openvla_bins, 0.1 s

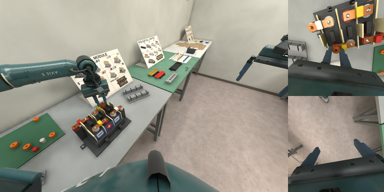R 427 -44 355, 1 76 65, -63 -51 59, 110. L -224 37 512, 1 76 66, -89 30 -34, 24. Base. Camera 497, 0 -75 -66

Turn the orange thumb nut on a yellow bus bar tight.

128 128 128 128 128 128 255 128 128 128 129 160 156 34 128 128 128
